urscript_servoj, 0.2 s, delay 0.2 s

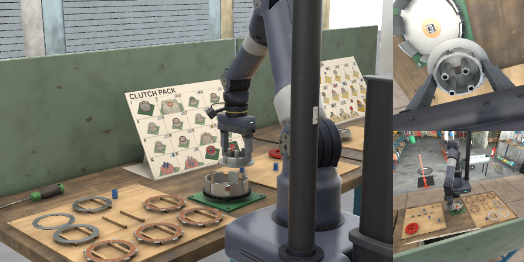R joints 18 33 95 0 51 65, 460 -132 967, 1 0 -100, 99 12 0, 79. Torso joints 546. Base. Camera -747 916 1422, 78 -58 -23, -60 -80 -2
servoj([0.3187, 0.5767, 1.6613, -0.0028, 0.8967, 1.1317])
rq_move(71)
set_torso([0.546])
set_base([0.000, 0.000, 0.0000])

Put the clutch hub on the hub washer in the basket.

servoj([0.1775, 0.4824, 1.8544, 0.0013, 0.8020, 1.2702])
rq_move(95)
set_base([0.000, 0.000, 0.0001])
